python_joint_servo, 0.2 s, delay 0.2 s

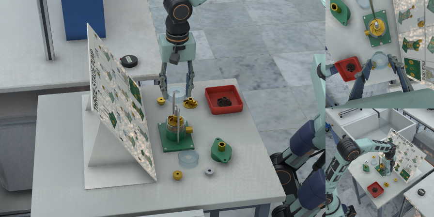R joints 1 31 17 97 -11 54 -84, 529 98 94, 0 0 -100, 97 23 0, 57. Torso joints 366. Base. Camera 466 1402 1059, 6 -78 -62, -100 -8 0
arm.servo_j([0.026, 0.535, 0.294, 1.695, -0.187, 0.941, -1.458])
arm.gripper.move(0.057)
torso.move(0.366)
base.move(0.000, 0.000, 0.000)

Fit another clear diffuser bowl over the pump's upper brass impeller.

arm.servo_j([-0.024, 0.461, 0.328, 1.551, -0.158, 1.164, -1.414])
arm.gripper.move(0.045)
